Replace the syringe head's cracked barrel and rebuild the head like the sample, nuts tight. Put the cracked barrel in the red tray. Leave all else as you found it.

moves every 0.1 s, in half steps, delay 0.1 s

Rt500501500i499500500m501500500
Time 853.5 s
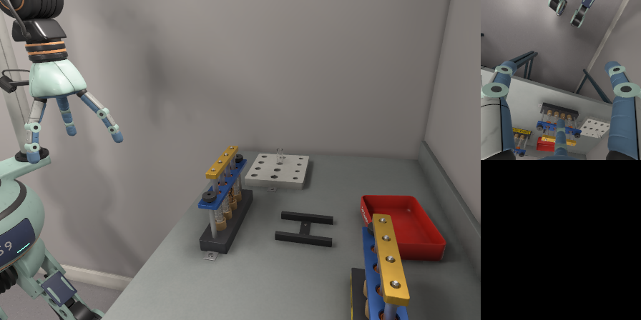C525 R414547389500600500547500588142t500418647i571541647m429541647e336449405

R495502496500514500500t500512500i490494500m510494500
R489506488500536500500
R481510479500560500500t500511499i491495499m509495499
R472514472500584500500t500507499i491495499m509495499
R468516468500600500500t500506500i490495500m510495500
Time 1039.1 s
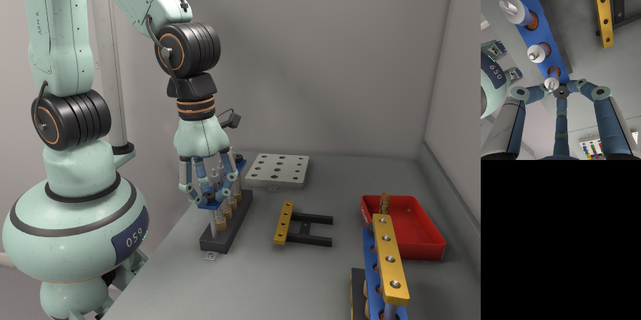C525 R479571370500600500537500407019t500483646i517509646m486510646e424451405

R500498500500420500500t500496500i504502500m497502500
R500498500500404500500t500497500i504502500m498503500
R500500500500410500500t500497500i503501500
R500500500500446500500i501501500m498501500
R500500500500482500500m498500500
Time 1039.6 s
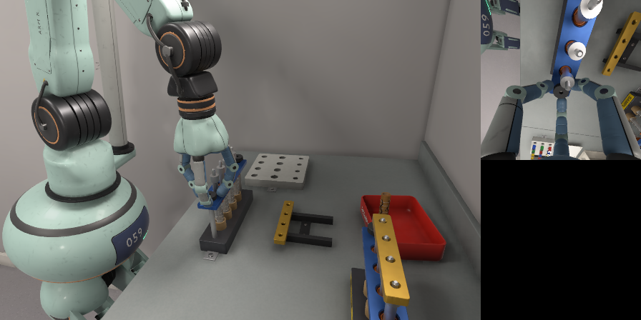C525 R479570370500600500587500451029t500478647i521511647m482512647e424451405

Rt500499500m498500500
R500500500500500500500m498500500
hold
Rt500505500i495498500m504497500
Rm504497500
R500502500t500505500i495498500m504497500
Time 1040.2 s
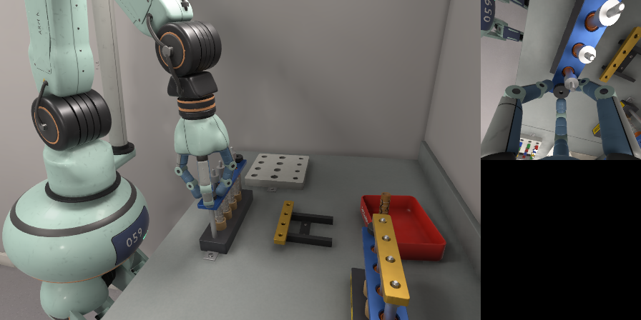C525 R479570370500600500591500458028t500479647i519511647m481511647e424451405

Rt500503500i495497500m504497500
Rt500505498i494496497m506496497
Rt500515492i482489489m518489489
Rt500524486i471484479m528484479
Rt500526484i469482476m530482476
Rt500525485m530482477
Ri470482477m529482478
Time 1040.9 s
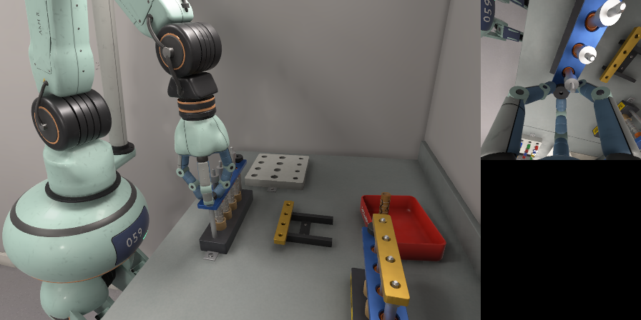C525 R479571370500600500591500458019t500483646i515509646m485509646e424451405

Rt500524486
hold
R499498498500504500500
R500498500500526500500
R500498500500550500500
R500498500500568500500
R501498502500576500500i468486477m527479478
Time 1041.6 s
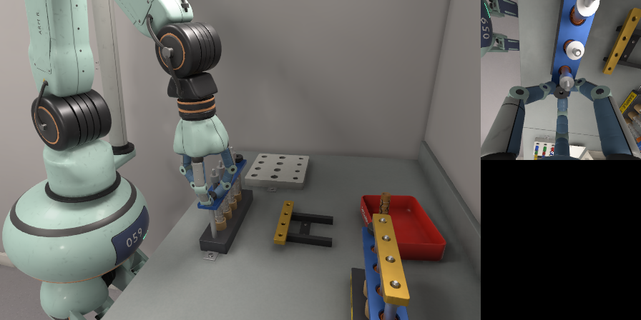C525 R479571370500600500577500436019t500483646i517506646m487512645e424451405

R501498502500572500500
R503498501500560500500i465490477m525477479
R503498501500536500500
hold
Ri465491477m524476478
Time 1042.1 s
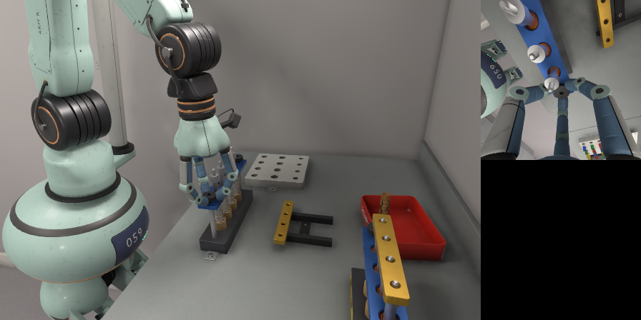C525 R479571370500600500536500407019t500483646i518505646m487512645e424451405

hold
Rt500519490i474489484m521484485
Rt500507497i490497496m508494496
Rt500499500i501500500m500501500
Rt500497500i503501500m498502500
Rt500495500i504502500m496502500
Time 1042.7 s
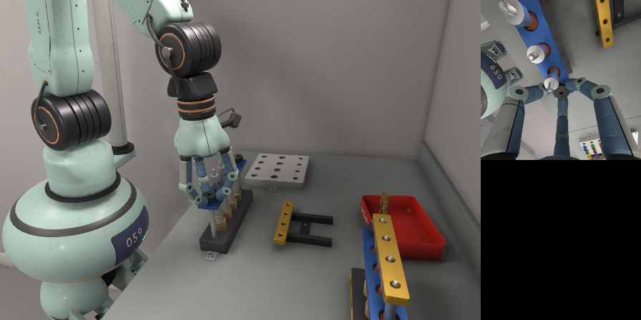C525 R479571370500600500536500407023t500481646i519506646m486513646e424451405

Rt500490500i507507500m490503500
Rt500491500i506507500m490502500
Rt500494500i503506500m493501500
Rt500499500
hold
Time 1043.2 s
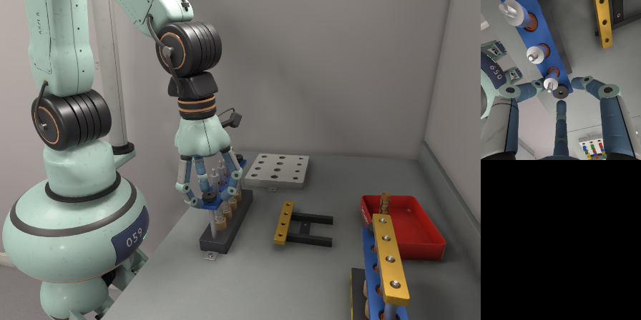C525 R479570370500600500536500407042t500471646i525514646m475515646e424451405

R500496500
R500486500
R500472500
R503452501
R505432501500496500500
R519418505500486500500
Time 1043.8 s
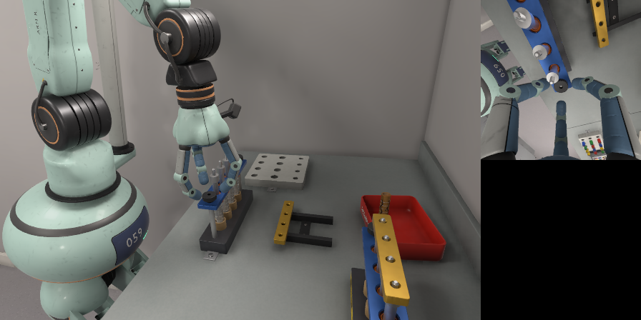C525 R479564370500600500536500407042t500471646i525514646m475515646e420450407

R536416509500476500500
R552440514500464500500
R565474516500454500500
R578512519501446502500
R585542523500442500500
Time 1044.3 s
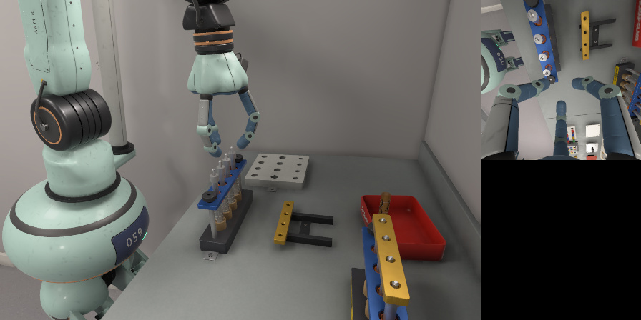C525 R490547373500600500560500420042t500471646i525514646m475515646e419449409

R582568522502444499500
R570582517502452499500
R559592514499458498500
R549598513499464498500
R538602510501474497500
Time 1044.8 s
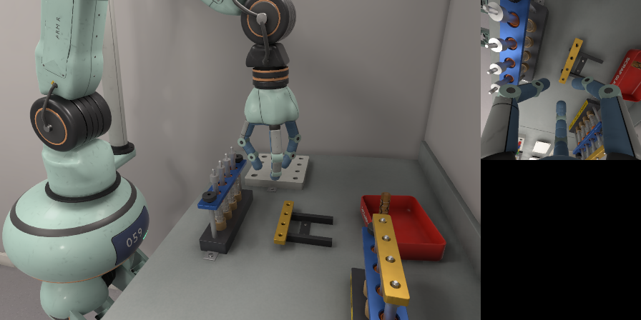C525 R510565379499600500590501457042t500471646i525514646m475515646e441457402

R526598506501482497500
R514580504501490497500
R504554502499496498500
R500528500
hold
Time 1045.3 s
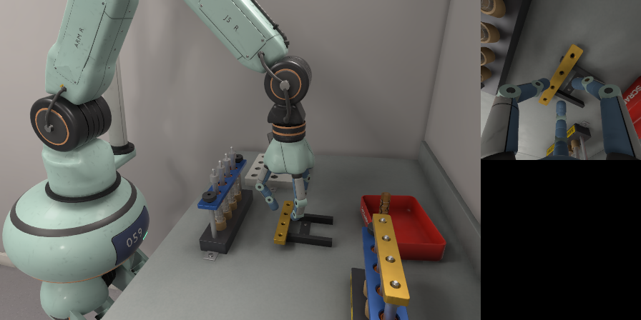C525 R517588381500600500596500472042t500472646i525514646m475515646e456466399

R500500500
hold
R500502500
R500510500
R499518503
R499520503
